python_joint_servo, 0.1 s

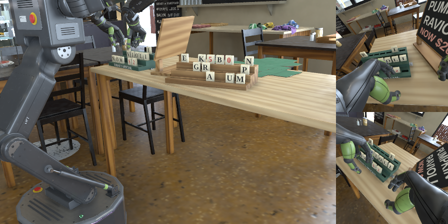R joints 111 48 -121 130 -130 44 -83, 421 -78 940, -6 34 -94, 98 19 0, 30, tips 14 24 124, 24 69 125, 6 70 125, -10 40 66, -21 39 60. L joints 72 39 -77 125 41 -85 101, 458 63 938, 6 -33 -94, -98 -20 0, 46, tips 15 -16 124, 24 -77 125, 6 -77 125, -10 -40 66, -21 -39 59. Torso joints 393. Base. Camera -741 -1276 1127, 73 61 -32, 63 -77 -4
right.servo_j([1.932, 0.846, -2.115, 2.270, -2.263, 0.765, -1.444])
right.gripper.move(0.030)
right.move_thumb(0.014, 0.024, 0.124)
right.move_index(0.024, 0.069, 0.125)
right.move_middle(0.006, 0.070, 0.125)
right.move_ring(-0.010, 0.040, 0.066)
right.move_little(-0.021, 0.039, 0.060)
left.servo_j([1.259, 0.675, -1.348, 2.186, 0.708, -1.485, 1.755])
left.gripper.move(0.046)
left.move_thumb(0.015, -0.016, 0.124)
left.move_index(0.024, -0.077, 0.125)
left.move_middle(0.006, -0.077, 0.125)
left.move_ring(-0.010, -0.040, 0.066)
left.move_little(-0.021, -0.039, 0.059)
torso.move(0.393)
base.move(0.000, 0.000, 0.000)

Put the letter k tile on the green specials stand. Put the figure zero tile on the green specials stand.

right.servo_j([1.931, 0.844, -2.114, 2.270, -2.264, 0.766, -1.442])
right.gripper.move(0.031)
right.move_thumb(0.015, 0.023, 0.124)
right.move_index(0.024, 0.070, 0.125)
right.move_ring(-0.010, 0.040, 0.065)
right.move_little(-0.021, 0.039, 0.059)
left.servo_j([1.259, 0.677, -1.348, 2.188, 0.707, -1.486, 1.755])
left.gripper.move(0.045)
left.move_ring(-0.010, -0.041, 0.066)
base.move(-0.007, -0.038, -0.005)
